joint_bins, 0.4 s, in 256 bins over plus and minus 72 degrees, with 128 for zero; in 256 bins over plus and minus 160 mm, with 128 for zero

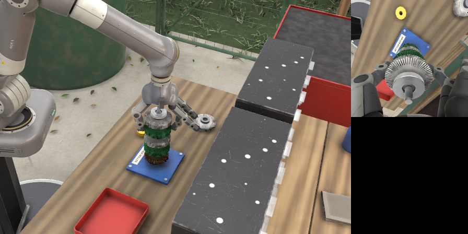R joints 16 14 14 106 -24 71 -27, 552 -29 181, 0 0 -100, 99 12 0, 87, tips 0 -58 176, 30 125 157, 0 53 178, -30 123 159. Torso joints 625. Camera 562 -985 1012, 4 77 -64, 100 1 7

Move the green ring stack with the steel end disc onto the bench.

128 127 128 127 128 129 127 114 128 151 124 128 119 135 128 96 118 128 117 137 128
